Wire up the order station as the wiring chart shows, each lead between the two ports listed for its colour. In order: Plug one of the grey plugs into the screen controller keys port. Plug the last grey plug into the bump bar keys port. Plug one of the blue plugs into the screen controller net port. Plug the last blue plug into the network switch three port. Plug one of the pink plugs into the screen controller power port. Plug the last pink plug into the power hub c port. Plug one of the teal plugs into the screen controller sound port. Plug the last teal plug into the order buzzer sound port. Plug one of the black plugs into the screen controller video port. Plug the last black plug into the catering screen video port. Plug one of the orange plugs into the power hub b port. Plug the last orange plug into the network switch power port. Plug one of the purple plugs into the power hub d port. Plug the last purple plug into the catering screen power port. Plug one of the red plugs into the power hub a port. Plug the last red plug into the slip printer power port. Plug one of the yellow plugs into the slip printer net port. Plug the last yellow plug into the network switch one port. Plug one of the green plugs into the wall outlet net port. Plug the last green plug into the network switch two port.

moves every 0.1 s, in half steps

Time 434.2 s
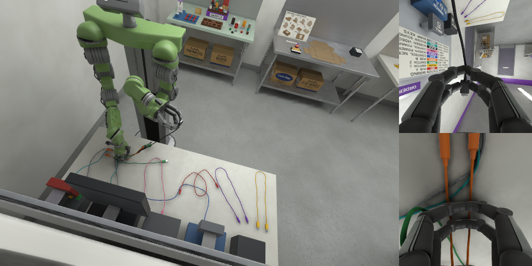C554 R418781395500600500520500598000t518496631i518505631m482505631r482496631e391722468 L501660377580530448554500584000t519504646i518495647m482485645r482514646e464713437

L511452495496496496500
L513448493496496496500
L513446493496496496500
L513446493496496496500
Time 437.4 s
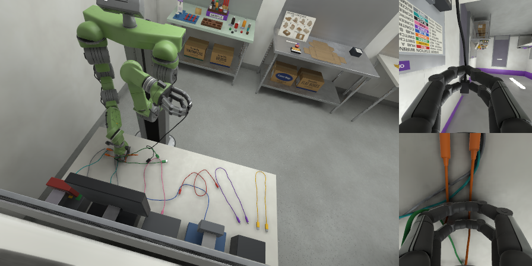C554 R418781395500600500520500598000t518496631i518505631m482505631r482496631e391722468 L509630372586521453548500588000t519504646i518495646m482485645r482514646e461691419

hold
hold
hold
hold
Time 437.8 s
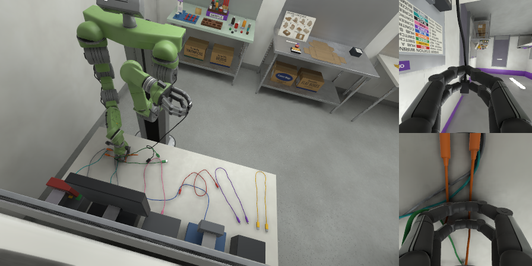C554 R418781395500600500520500598000t518496631i518505631m482505631r482496631e391722468 L509630372586521453548500588000t519504646i518495646m482485645r482514646e461691419

hold
hold
hold
hold
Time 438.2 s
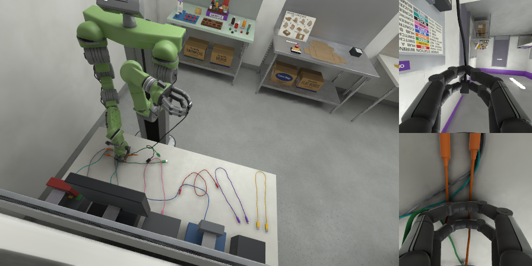C554 R418781395500600500520500598000t518496631i518505631m482505631r482496631e391722468 L509630372586521453548500588000t519504646i518495647m482485645r482514646e461691419

hold
hold
hold
hold
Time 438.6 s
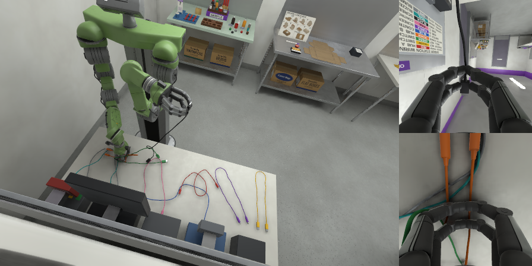C554 R418781395500600500520500598000t518496631i518505631m482505631r482496631e391722468 L509630372586521453548500588000t519504646i518495646m482485645r482514646e461691419

hold
hold
hold
hold
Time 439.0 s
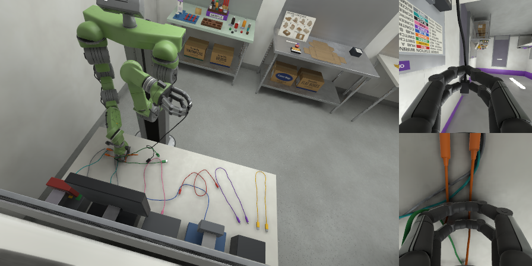C554 R418781395500600500520500598000t518496631i518505631m482505631r482496631e391722468 L509630372586521453548500588000t519504646i518495646m482485645r482514646e461691419

hold
hold
hold
hold
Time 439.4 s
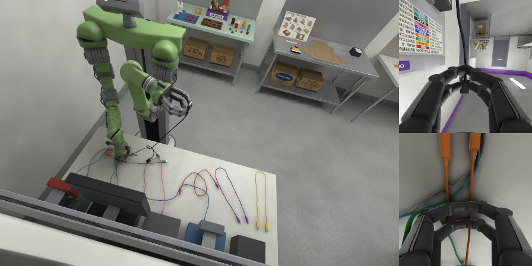C554 R418781395500600500520500598000t518496631i518505631m482505631r482496631e391722468 L509630372586521453548500588000t519504646i518495646m482485645r482514646e461691419

hold
hold
hold
hold
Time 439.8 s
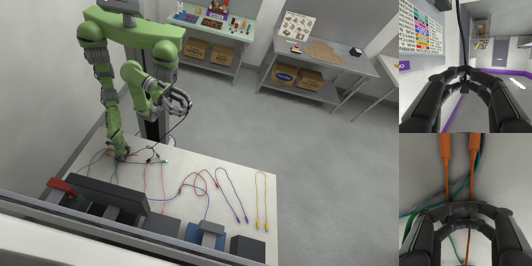C554 R418781395500600500520500598000t518496631i518505631m482505631r482496631e391722468 L509630372586521453548500588000t519504646i518495646m482485645r482514646e461691419

hold
hold
hold
hold
